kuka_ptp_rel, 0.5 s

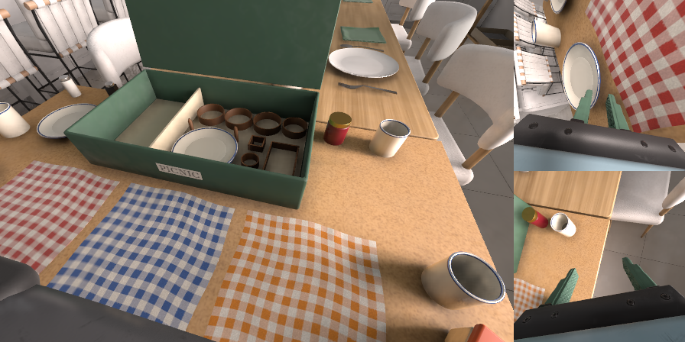R joints 140 65 -80 96 -85 85 7, 590 -376 199, 39 18 -90, 42 -91 0, 81. L joints 119 138 -102 129 -135 36 -35, 266 670 26, 57 47 -68, -51 -44 -74, 26. Torso joints 247. Base. Head 14 50. Camera 236 19 391, 62 16 -77, 24 -97 0

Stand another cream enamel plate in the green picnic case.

L: PTP_REL {A1 0.17, A2 -1.97, A3 0.50, A4 -1.75, A5 0.24, A6 0.33, A7 0.47}
